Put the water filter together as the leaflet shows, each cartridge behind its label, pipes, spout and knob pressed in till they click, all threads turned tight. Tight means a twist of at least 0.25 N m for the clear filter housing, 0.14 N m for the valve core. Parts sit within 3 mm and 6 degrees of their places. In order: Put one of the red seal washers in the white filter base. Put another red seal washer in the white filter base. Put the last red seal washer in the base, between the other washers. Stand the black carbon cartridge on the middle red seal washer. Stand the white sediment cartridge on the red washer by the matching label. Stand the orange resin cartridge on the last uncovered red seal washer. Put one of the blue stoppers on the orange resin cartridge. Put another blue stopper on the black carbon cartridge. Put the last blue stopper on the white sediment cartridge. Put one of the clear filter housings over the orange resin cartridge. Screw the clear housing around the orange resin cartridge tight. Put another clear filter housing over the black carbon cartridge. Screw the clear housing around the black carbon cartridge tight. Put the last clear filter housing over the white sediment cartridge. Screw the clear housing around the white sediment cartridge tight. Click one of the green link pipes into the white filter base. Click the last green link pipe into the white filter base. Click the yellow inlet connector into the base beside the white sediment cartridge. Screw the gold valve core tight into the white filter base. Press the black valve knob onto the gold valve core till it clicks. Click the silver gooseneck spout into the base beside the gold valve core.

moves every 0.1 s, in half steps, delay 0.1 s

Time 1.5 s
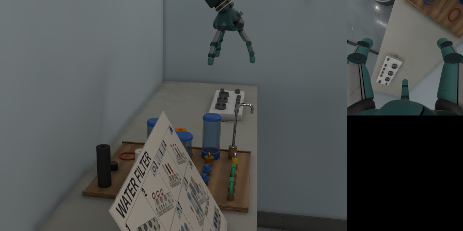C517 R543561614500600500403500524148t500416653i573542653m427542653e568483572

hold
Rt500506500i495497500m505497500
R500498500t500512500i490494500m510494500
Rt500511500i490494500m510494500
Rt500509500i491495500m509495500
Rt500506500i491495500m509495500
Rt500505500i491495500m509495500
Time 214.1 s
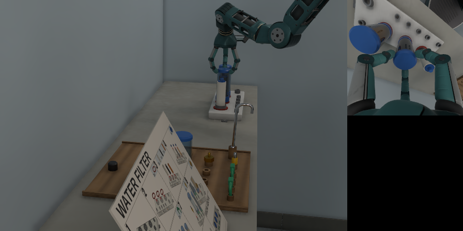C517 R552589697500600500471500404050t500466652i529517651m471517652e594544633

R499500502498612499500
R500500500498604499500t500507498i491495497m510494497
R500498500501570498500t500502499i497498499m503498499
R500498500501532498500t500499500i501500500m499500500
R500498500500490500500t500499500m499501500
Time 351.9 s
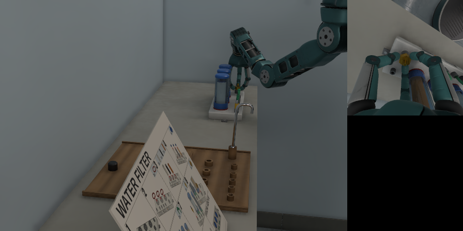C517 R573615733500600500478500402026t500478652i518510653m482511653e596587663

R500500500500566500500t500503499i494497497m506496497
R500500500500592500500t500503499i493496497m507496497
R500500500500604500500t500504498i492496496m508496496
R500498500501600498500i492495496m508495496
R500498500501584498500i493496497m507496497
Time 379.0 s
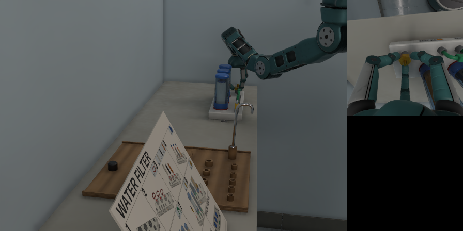C517 R573616733500600500429500430027t500478653i519511653m482511653e591579666

Rt500500499i497498499m501499499
Rt500504498i494497497m506496497
Rt500508496i490494495m511494494
Rt500512495i487493493m514492492
R500500500500502500500t500508497i491495496m510494495
R500500500500514500500
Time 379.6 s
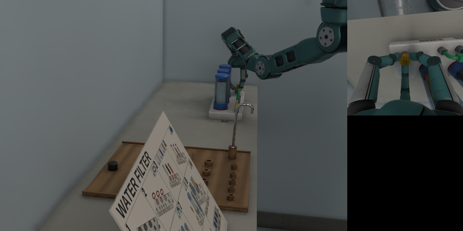C517 R573616733500600500429500430021t500481652i516509652m484509653e591579666

R500498500500528500500
R500500500500540500500
R500500500500546500500t500508497i490494495m511494495
R501498498500540500500t500509496i489493494m512493494
R501500498500532500500t500510495i488493493m513492493
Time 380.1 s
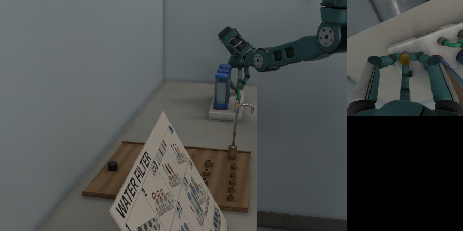C517 R573616733500600500411500454021t500481652i516509653m484509653e589573668

R500500500500518500500
Rt500510496
R501498498500502500500i488493494
hold
hold
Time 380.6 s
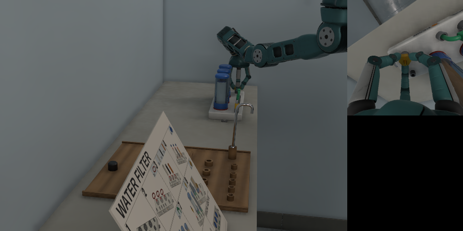C517 R573616733500600500407500464021t500481652i516509652m484509652e589568670

Rt500508497i491495496m510494496
Rt500503499i497498499m503498499
Rt500499500i501500500m499500500
Rt500499500
R500500500t500498499i502501499m499501499
Rt500498499m499501499
Rt500494500i505503500m495503500
Rm494503500
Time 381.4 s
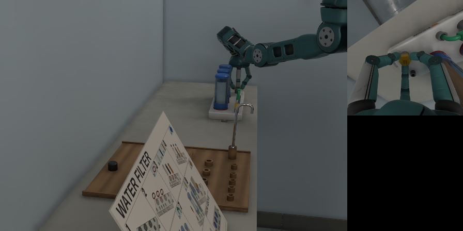C517 R573616733500600500406500465027t500478652i519511652m481511652e589568670

Ri504502500
Ri502501500m498501500
R500500500500494500500
R500500500500462500500
R498500499500428500500
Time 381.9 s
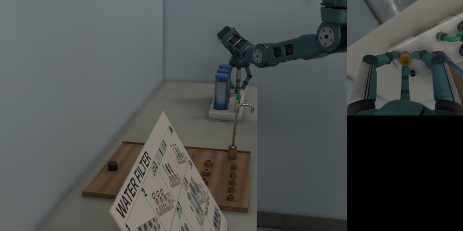C517 R573616733500600500408500460037t500473653i523513652m476514653e589569670

R498500499500412500500
R500500500500408500500
R503500500500408500500
R503500500500414500500
R502500501500446500500
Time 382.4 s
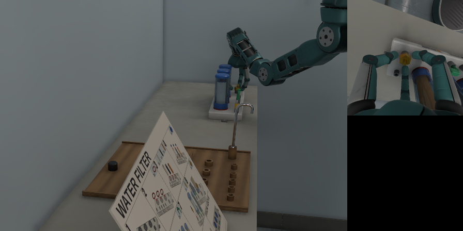C517 R573616733500600500466500406037t500473653i523513652m476514653e594585664

R500500500
R500500500500498500500
Rt500503500i498499500m503498500
Rt500505500i496498500m505497500
Rt500505500
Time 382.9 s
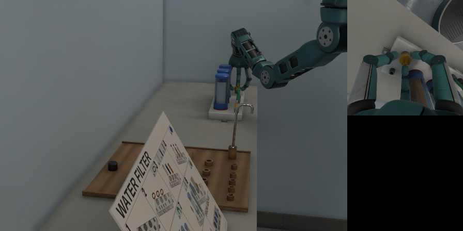C517 R573616733500600500481500402035t500475653i522513652m478513653e596587663

Rt500505500i496498500m505497500
Rt500505500i496498500m505497500
Rt500505500i496498500m505497500
Rt500500499i499499500m501500499
Rt500504498i496497498m506497497
Rt500508496i491495495m510494494
Rt500511496i488493494m514492493
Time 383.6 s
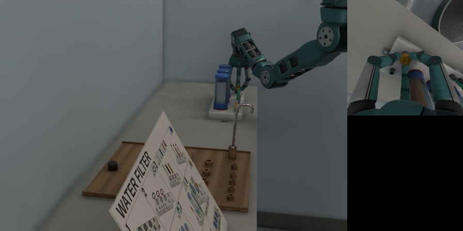C517 R573616733500600500481500402024t500480652i518510653m483510653e596587663

R501500498500502500500
R501500498500514500500t500506497i492496496m509495496
R501500498500528500500t500507497
R500500497500540500500t500508497i491495496m511494495
R498500499500546500500t500509496i489494495m512493494
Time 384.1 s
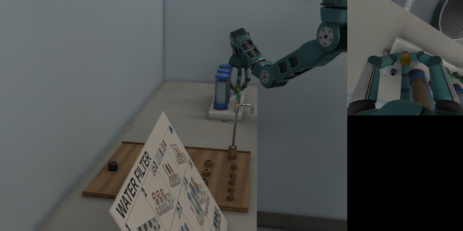C517 R573616733500600500471500404022t500481652i517510652m483510652e595587663

R500500500500542500500t500510496
R501500498500532500500
R501500498501520498500i488493494
hold
R501500498498504499500
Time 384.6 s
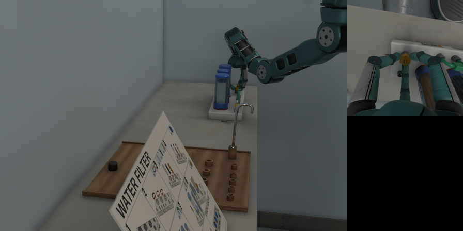C517 R573616733500600501444501417023t500480653i518510652m483510652e593583664

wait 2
Rt500508497i490494496m509494496
Rt500503499i497498499m503498499
Rt500499500i501500500m499500500
Rt500499500m499501500
Rt500498500i501501500m499501500
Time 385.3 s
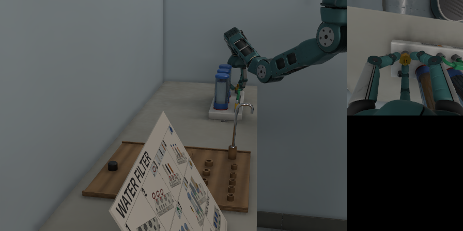C517 R573616733501600500443500418026t500479653i519511653m482510653e592582665

Ri502501500m498501500
R500500500t500495499i505503500m495503499
Rt500495499i504502500m495503499
hold
Rt500499500m499501500
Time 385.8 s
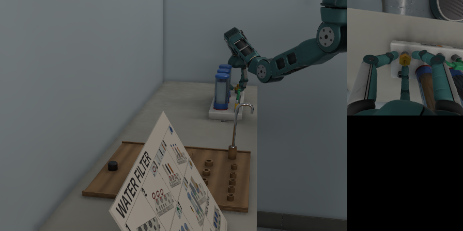C517 R574616733501600500443500418037t500473652i523513653m477513652e592582665

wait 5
R498502499
hold
hold
hold
R500486500
R500472500
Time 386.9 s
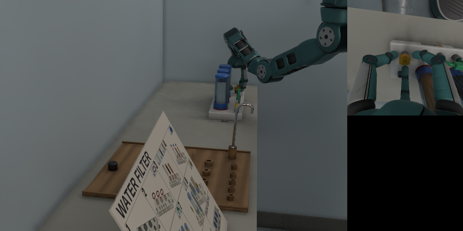C517 R573616733501600500443500418038t500473653i524514653m476514652e592582665

R495450503500496500500
R483434504500488500500
R457424511502470501500
R432422519502454501500
R417424519502442501500
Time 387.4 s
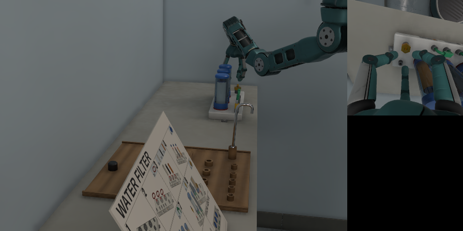C517 R569603734500600500452500412038t500473653i524514653m476514652e589575667

R410428511503438500500
R404440491504438501500
R396456469506440502500
R394474449506444502500
R396482437507448504500
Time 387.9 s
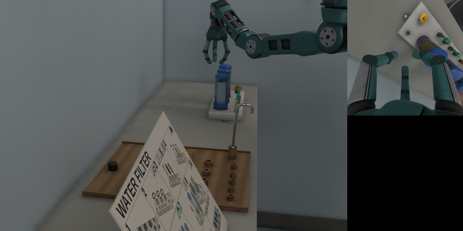C517 R544586734500600503505503400038t500473653i524514653m476514652e579559667

R407488436507454504500
R419490444506460502500
R439492457504470501500
R457494470504478501500
R476496482502486501500
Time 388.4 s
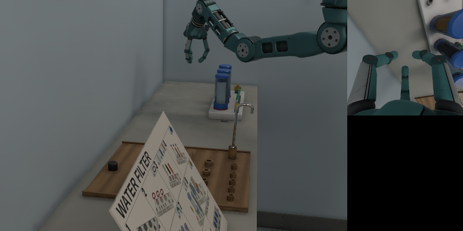C517 R521582719496600508544509410038t500473653i524514653m476514652e570561659

R489498491500494500500
hold
hold
hold
hold
B499500501
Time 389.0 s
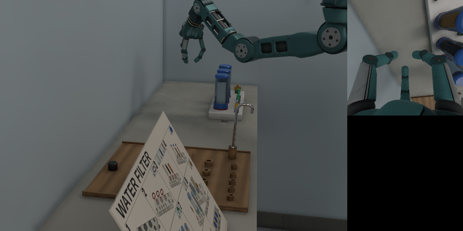C517 R518582717496600509549510413038t500473653i524514653m476514652e569561657

B495500507
R500500500 B486500518
B475499532
R502494494 B464499545
R504494493 B455498555
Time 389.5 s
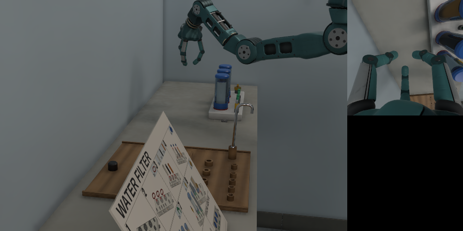C517 R516582706495600508555509417038t500473653i524514653m476514652e571561651

R504496496 B449497563
R501498499500498500500 B444496570
R500500500 B440496574
R500500500 B438496575
B439496575
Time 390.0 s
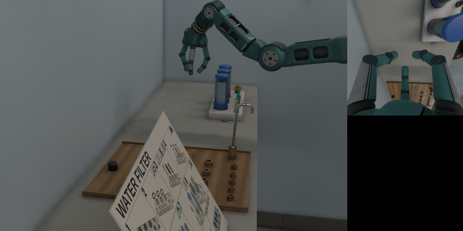C517 R519582660493600507574509434038t500473653i524514653m476514652e584561623

B441496573
B445496569
B451497561
R499502503 B459497550
B468498539
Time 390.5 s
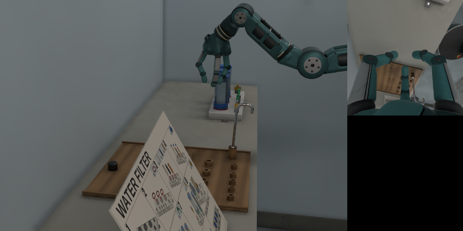C517 R534581616492600505589510455038t500473653i524514653m476514652e607561596

R497504503 B477499527
B488499513
R497504505500502500500 B499499505
B511499505
B522499510
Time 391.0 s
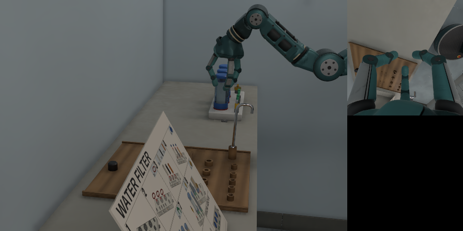C517 R540581607491599504591510460038t500473653i524514653m476514652e617561589

R493502498 B534500517
B544500523
R495502495 B552501525
B558501527
B563502529
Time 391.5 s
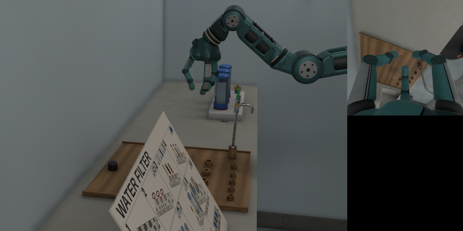C517 R518582591491600504593510465038t500473653i524514653m476514652e598561580

B566502529
B567502528
R500500498 B566502527
B563502526
B557502523
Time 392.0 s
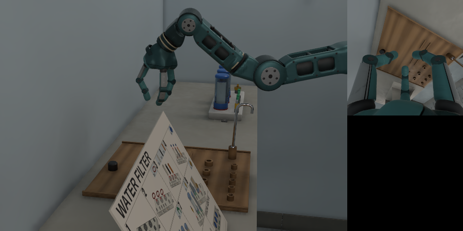C517 R483582562491600503596510475038t500473653i524514653m476514652e565561560

B549502519
B540501515
R504496504 B530501510
B519501507
B508501503
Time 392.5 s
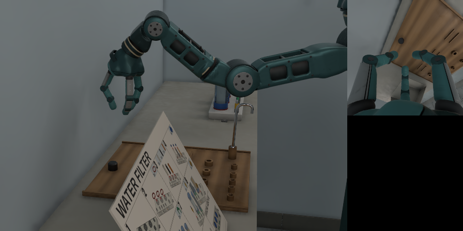C517 R463582542491600503598510481038t500473653i524514653m476514652e543561543

hold
hold
hold
hold
hold
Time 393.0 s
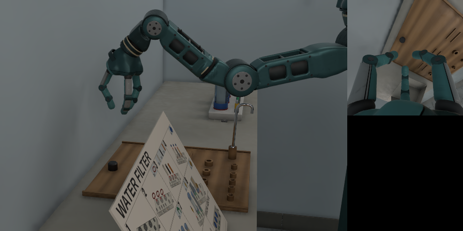C517 R463581542490600502598510481038t500473653i524514653m476514652e541561542

hold
hold
R498510500 B500500500
R494524500
R490544500
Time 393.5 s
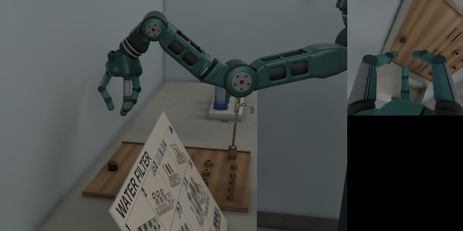C517 R462583542490600502598510481038t500473653i524514653m476514652e541561542

R486562502500502498500
R482582502
R480594502
R480594502
R482586502500500502500
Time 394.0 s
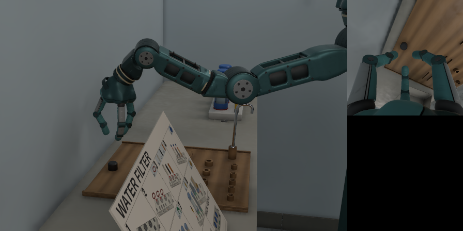C517 R458603543492600503598508480038t500473653i524514653m476514652e543566543

R486566502
R492546502
R498526500500502502500
R500512500
hold
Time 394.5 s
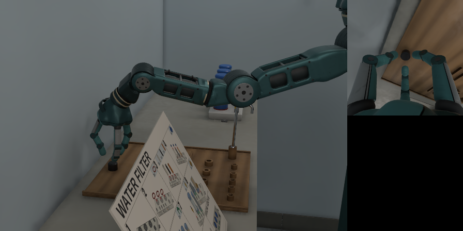C517 R456617543491600503597509479038t500473653i524514653m476514652e543568543

R500500500
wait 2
R502504496
R502510494
R502516494500498500500
R500520498
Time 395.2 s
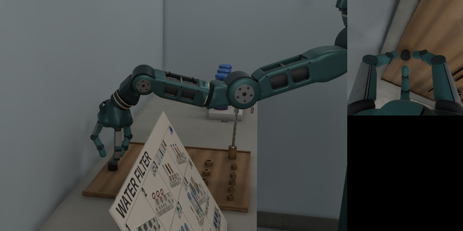C517 R456618542491600503597510479038t500473653i524514653m476514652e544569543

R500522500
R500522500t500503500i497498500m502499500
R500518500t500505500i495497500m504498500
R500510500t500505500
R500504500t500505500i495497500m504498500
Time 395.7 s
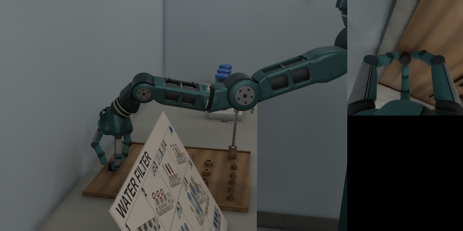C517 R456623542491600503598510480034t500475653i522512653m478513652e544570543

Rt500505500i495497500m504498500
Rt500505500i495497500m504498500
Rt500504498i494496497m505497498
Rt500514493i481489489m518490490
Rt500523487i471483479m528484481
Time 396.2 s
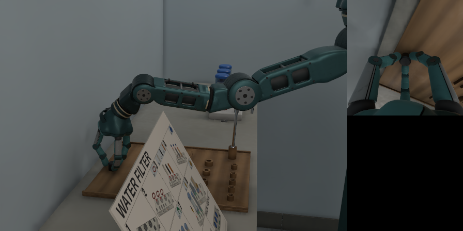C517 R456624542491600503597510480024t500480653i517510654m481511653e544570543

Rt500526485i468482476m531482477
R500492500t500525486e502496500
R500480500t500524486e502484500
R500468500e500470500
R502456500e500464500
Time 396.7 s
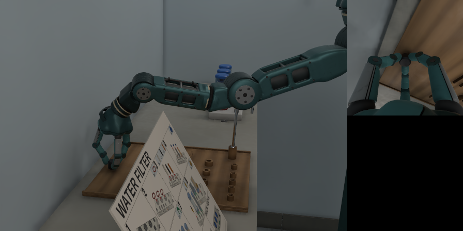C517 R456622542490600503597510480021t500482652i515509652m482510652e544569543

R502452500e500462500
R500458500e500462500
R500464500e500464500
R500464500e500464500
R500462500e500462500
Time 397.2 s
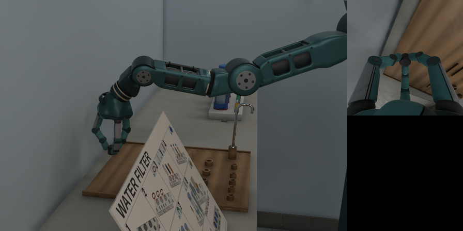C517 R456611542491600502597510480021t500482651i515509652m482510652e544559543

R500464500e500462500
R500462500e500462500
R500464500e500464500
R500464500e500464500
R500466500e502464500
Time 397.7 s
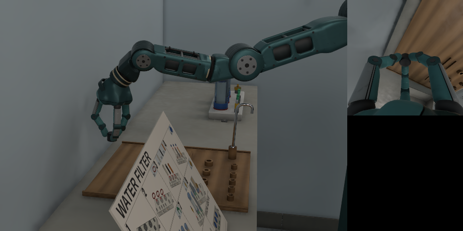C517 R456601542490600503597510480021t500482651i515509652m482510652e544549543

R500464500e500464500
R500464500i469483477e500464500
R500464500e500464500
R500464500i469484477m531482477e502464500
R500470500i469484477e502464500
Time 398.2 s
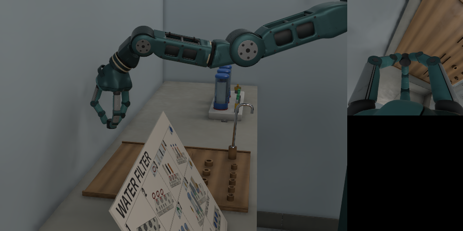C517 R456591542491600503597510480021t500482651i515509652m482510652e544540543

R500482500i469484477e502470500
Ri469484477e502484500
Ri469484477
Ri469484477
Ri469484477
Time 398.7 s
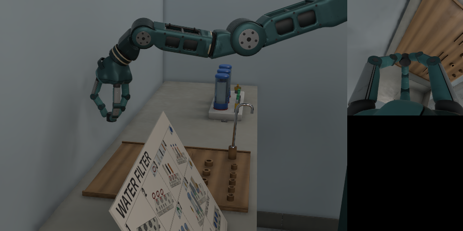C517 R456587542491600503598510480021t500482651i515509652m482510652e544534543

Ri469484478
R504496498500502500500i469484478
R512492494498508500500i469484478
R524490490498518498500i469484478
R540486485498528498500i469484478
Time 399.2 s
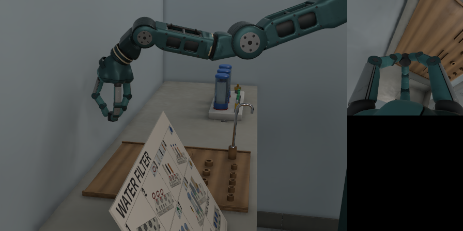C517 R457586541491600502597510476021t500482651i515509652m482510652e545535542

R556484479500538496500i469484478
R572480475500548496500i469484478
R581476471500556496500i469485478
R587474468500560496500i469485478
R585474469502560498500i469485478
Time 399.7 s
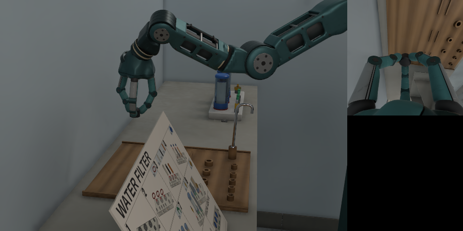C517 R475581535494600504579507439021t500482651i515509652m482510652e552547535

R579478471502556498500i469485478
R566482475502548498500i469485478
R550484481502536498500i469485478
R534488487504524498500t499523487i469485478
R518494494502514498500i469485478
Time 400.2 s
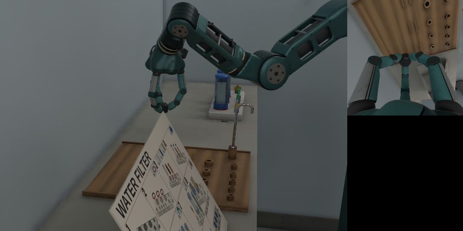C517 R492576529496600507546508412021t500482651i515509652m482510652e557552528

R508498496i469485478
Ri469485478
Rt499523487i469485478
Rt499523487i469485478
Rt499523487i469485478m532482477
Rt499523487i468485478 B498500498
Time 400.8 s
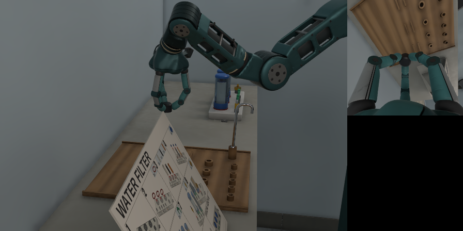C517 R494575528497600508543509410021t500482651i515509652m482510652e558552526

Rt499523487i468485478 B492500490
Rt499523487i468485478 B483500477
R504496506t499523487i468486478 B472501463
Rt499523487i468486478 B462502451
Rt499523487i468486478 B454502442
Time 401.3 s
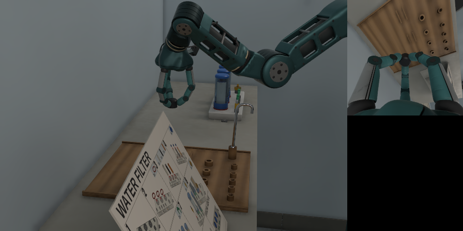C517 R499576543498600509535509407021t500482651i515509652m482510652e562552534

Rt499523487i468486478 B448503435
R502498500500502500500t499523487i468486478 B444504428
R502500500t499523487i468486478 B441504424
Rt499523487i468486478 B441504425
R502498499t499523487i468486478 B442504426
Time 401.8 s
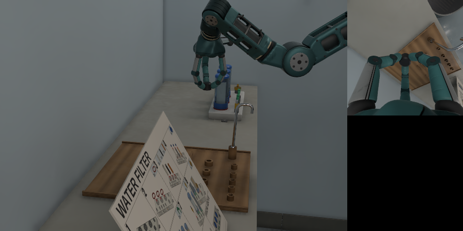C517 R529576590500600509509508401021t500482651i515509652m482510652e585552564

Rt499523487i468486478m532481476 B446504430
Rt499523487i468486478 B451503438
Rt499523487i468486478 B459502448
R495502496t499523487i468486478 B467502458
Rt499523487i468486478 B476501470
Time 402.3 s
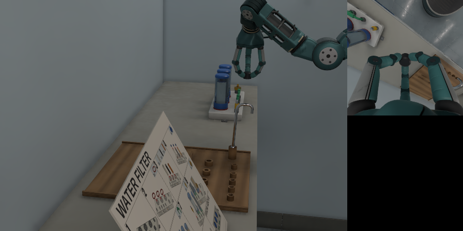C517 R566575623502600508486508401021t500482651i515509652m482510652e615552586

R493504497t499523487i468486478 B487501484
R493502498502498499500t499523487i468486478 B498501493
R493502498t499523487i468486478 B509501488
Rt499523487i468486478 B519500475
R495504504t499523487i468486478 B529500459
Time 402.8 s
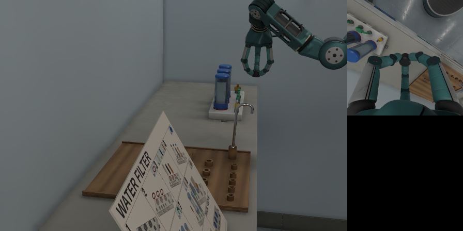C517 R571575630502600509481509402021t500482651i515509652m482510652e621552590

Rt499523487i468486478 B539499447
Rt499523487i468486478 B547498437
R498502504t499523487i468486478 B553497428
Rt499523487i468486478 B557496423
R500502503499502501500t499523487i468487478 B560495420
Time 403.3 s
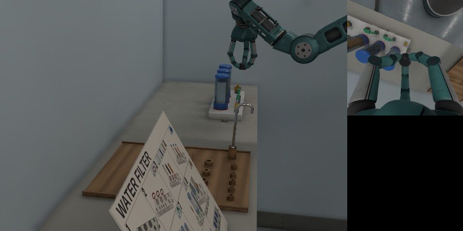C517 R565575664504600508462509408021t500482651i515509652m482510652e607552612

Rt499523487i468487478 B561495420
Rt499523487i468487478 B560495422
Rt499523487i468487478 B556495427
Rt499523487i468487478 B552496434
Rt499523487i468487478 B545496444
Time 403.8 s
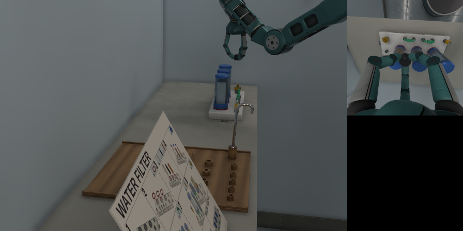C517 R568576711506600506436509423021t500482651i515509652m482510652e595552649

Rt499523487i468487478 B537497454
Rt499523487i468487478m532481475 B528498467
R501496496t499523487i468487478 B518498482
R500496494t499523488i468487479m532481476 B507499493
R499496491502498499500t499523488i468487479m531482477
